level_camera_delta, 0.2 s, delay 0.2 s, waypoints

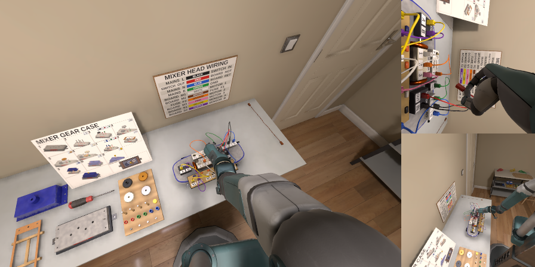R 79 632 319, 41 67 62, -77 -11 63, 0, tips 18 41 107, 19 52 108, 7 45 62. Base. Head 82 58. Camera 855, 0 85 53, 100 0 0

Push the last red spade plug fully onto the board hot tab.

R545530470519489463501t504526479i507477479m500500501 B500500500 E497500
